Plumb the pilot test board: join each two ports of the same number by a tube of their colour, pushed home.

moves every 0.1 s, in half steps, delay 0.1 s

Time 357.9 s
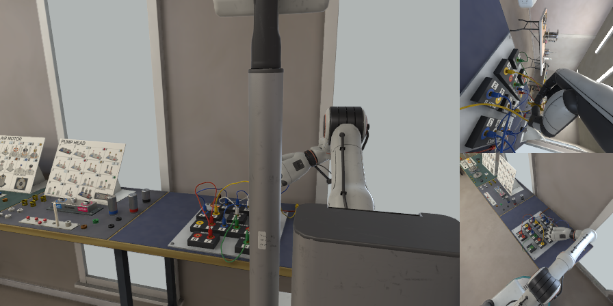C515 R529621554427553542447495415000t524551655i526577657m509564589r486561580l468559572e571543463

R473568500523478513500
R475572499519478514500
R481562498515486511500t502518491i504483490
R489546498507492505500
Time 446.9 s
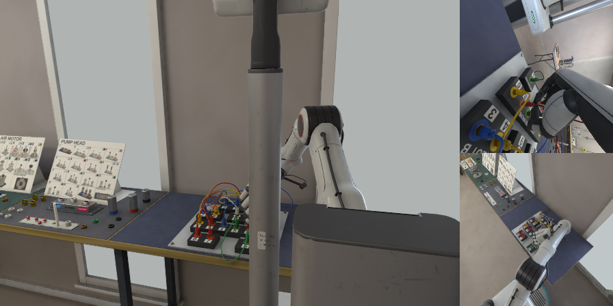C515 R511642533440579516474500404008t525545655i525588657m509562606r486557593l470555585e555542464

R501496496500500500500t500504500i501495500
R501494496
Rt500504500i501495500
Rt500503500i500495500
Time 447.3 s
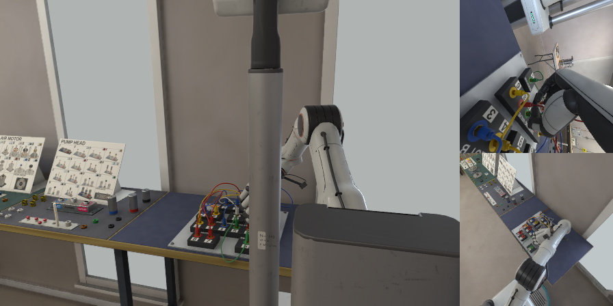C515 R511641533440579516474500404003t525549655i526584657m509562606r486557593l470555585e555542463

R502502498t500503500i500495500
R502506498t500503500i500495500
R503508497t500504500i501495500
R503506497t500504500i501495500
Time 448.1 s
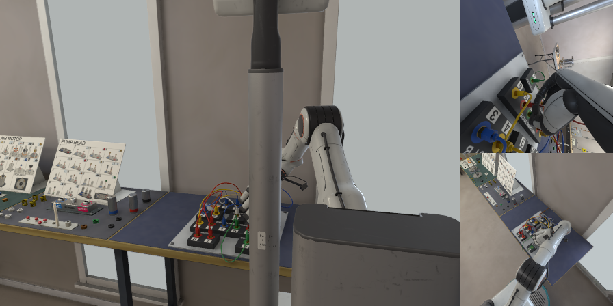C515 R512643533440579516474500404000t524555655i526575657m509562606r486557593l470555585e556542464

R499520496t502512493i502488493m500500498r499501498l501500498
R499522496t504524485i505477484m500499495r500500496l501501496
R497522495t506533479i507470478r500500496
R499524494m500500495r500500496l501501496
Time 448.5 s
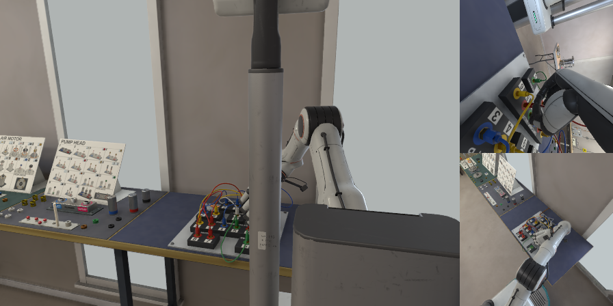C515 R512644533440579517474500404000t525557653i527574655m509561602r486557590l470556582e556543464

Rm500500495r500500496l501501497
Rr500501496l501501497
Rm500500496r500501496l500501497
Rm500500496r499501496l500501497
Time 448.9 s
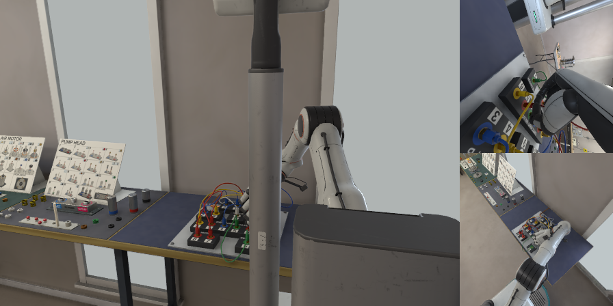C515 R512644533441579517474501404000t525557653i527574654m509561597r486558586l470557578e556543464

Rm500500496r499501496l500501497
Rm500500496r499501497l500501497
Rm500501497r500501497l500501497
Rm500501497r500502498
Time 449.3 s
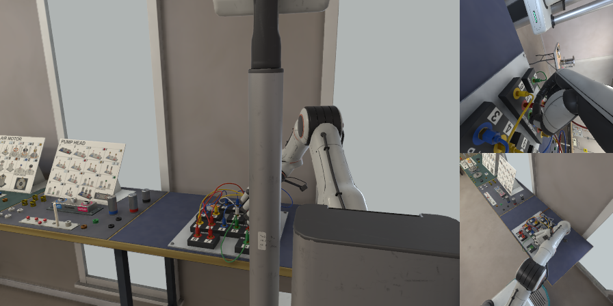C515 R512644533441579517474501404000t525557653i527574654m510562592r486559581l469559574e555543464

Rm500502498
Rr499502499
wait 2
R501516496t504526484i505477484m500500502r500500501l501499501
R501508496t502508495i502494495m500497505r500498506l501499502
R502502498t500491501i499511501m499496510r500497512l502496508
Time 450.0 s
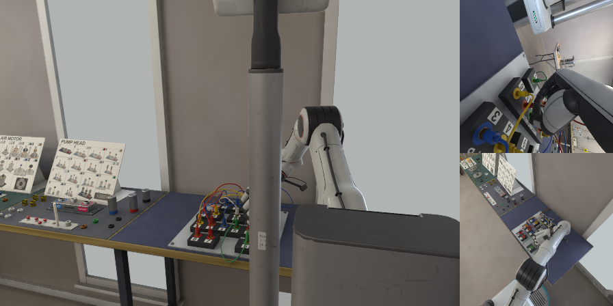C515 R512644533441579516474500404000t525557653i527574655m510563590r486560580l469559573e555543464

R502498498t499486502i497516502m499499509r500498508l501498507
R503496495t499485503i497517503m500500509l500499505
R502494498t500488502i498509501m500500503r500500503l500500502
R509484496t500497500i499501500m500500503l500500502
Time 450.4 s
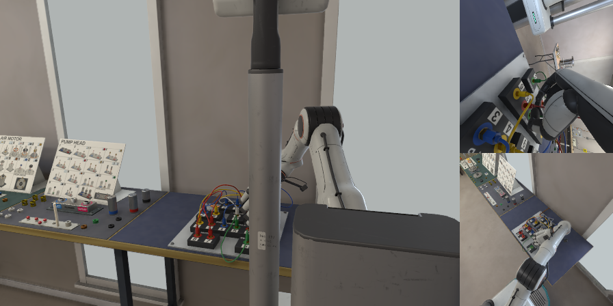C515 R512644533441579516474500403011t524543655i525591657m509561602r486558590l469556580e556543464

R521470492t500502500i500498500m500501503r500500503l500500502
R534452485500502498500t500503500r500500502l500500503
R541440481499504496500
R548432475499508494500l501500502
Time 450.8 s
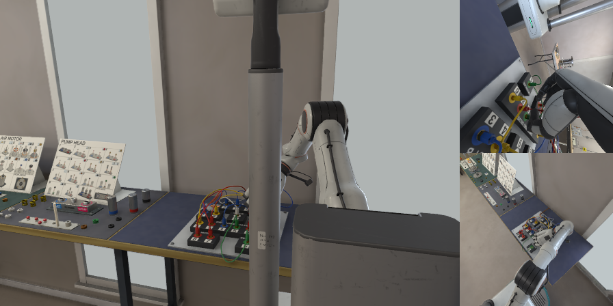C515 R517636531441579517473500404011t524543655i525590657m509561605r486558593l469556583e557539461

R555428468497510495500
R560430463497510497500
R565436462498510498500
R571440460498510498500
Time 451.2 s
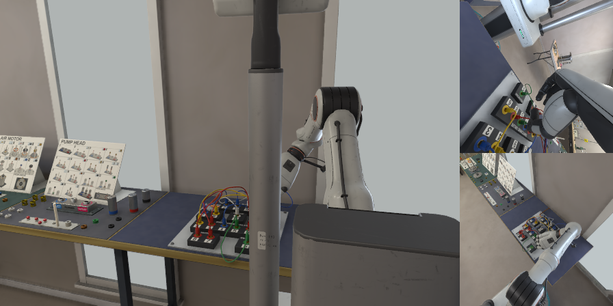C515 R529622525446581521465501406011t524543655i525590657m509561605r486558594l470556585e561530450

R573446458498510500500
R575452457498510500500
R579456457498512500500
R573460460498510498500
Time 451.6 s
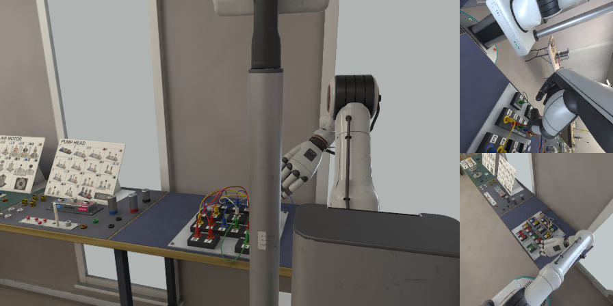C515 R545610516448582525457500410011t524543655i525590657m509561605r486558594l470556585e566523438

R568466465500508498500
R554474474500506500500
R541482483
R525490491
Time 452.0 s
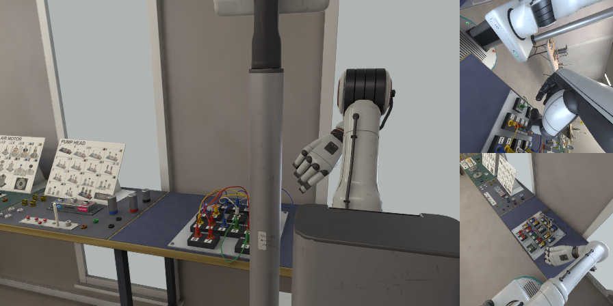C515 R558603509449581529451500413011t524543655i525590657m509561605r486558594l470556585e569519430

R509496496498500498500
hold
hold
hold
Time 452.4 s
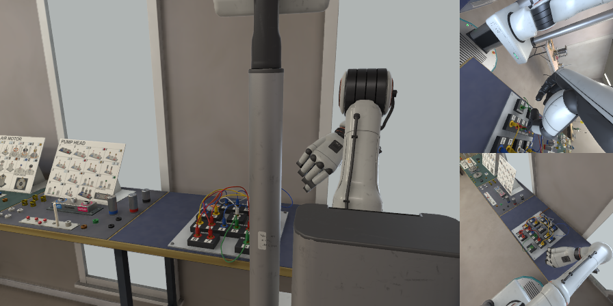C515 R561603509450582528451500413011t524543655i525590657m509561605r486558594l470556585e569519430

hold
hold
hold
hold
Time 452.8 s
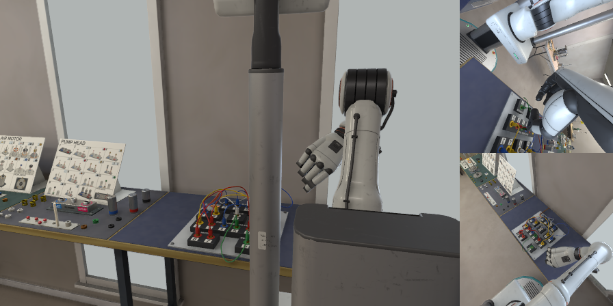C515 R561603509450582527452500413011t524543655i525590657m509561605r486558594l470556585e569519430

hold
hold
hold
hold
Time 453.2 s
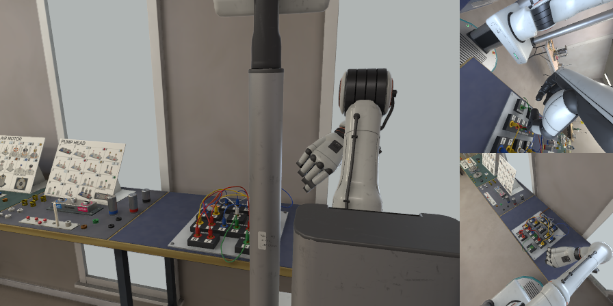C515 R561603509450582527452500413011t524543655i525590657m509561605r486558594l470556585e569519430

done
